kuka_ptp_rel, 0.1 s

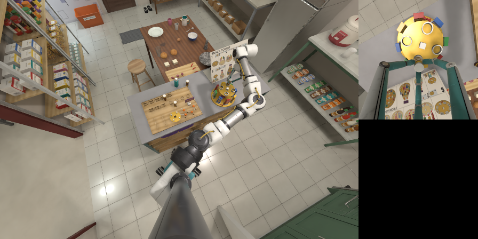R joints 86 110 -79 70 90 -95 -49, 140 -888 187, 3 0 -100, 99 16 3, 26, tips 0 -17 199, 17 11 199, -18 11 199. Torso joints 401. Base. Head -50 68. Camera 22 -58 1041, 24 -28 -93, -76 -65 0

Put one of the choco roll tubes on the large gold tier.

GRIP(36.3)
SET_thumb({thumb_x 0.0, thumb_y -5.6, thumb_z 0.0})
SET_index({index_x 3.2, index_y 2.3, index_z -0.2})
SET_middle({middle_x -4.0, middle_y 2.6, middle_z 0.0})
